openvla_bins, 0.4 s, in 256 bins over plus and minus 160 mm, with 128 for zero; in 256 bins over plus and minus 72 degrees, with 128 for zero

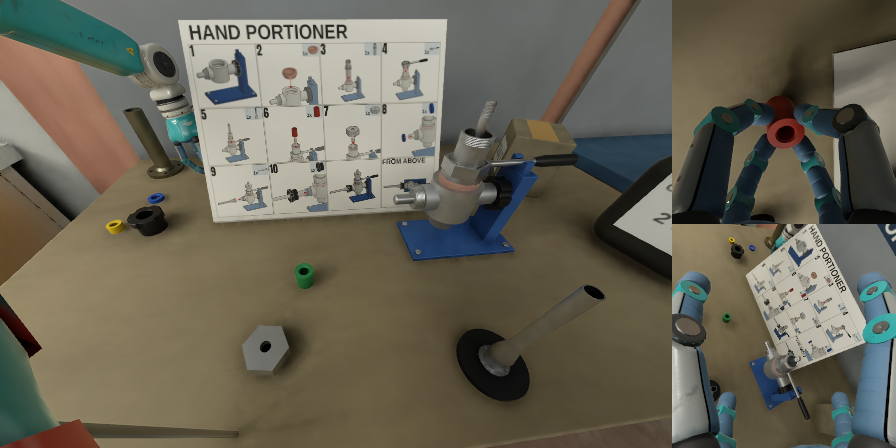R 199 -199 -50, -64 1 77, 72 -35 60, 126, tips 0 -73 123, 72 0 123, 0 72 123, -72 0 123. L -326 -149 584, 16 73 66, 75 -52 40, 23, tips 0 20 123, 19 0 124, 0 -17 124, -18 0 124. Base. Head 30 43. Camera 1229, 0 -73 -68

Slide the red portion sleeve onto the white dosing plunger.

128 128 128 128 128 128 255 128 128 128 128 128 128 128 128 128 128 128 128 128 128 128 128 128 128 11 128 119 124 116 128 121 128 140 120 140 128 121 128 128 128 128 128
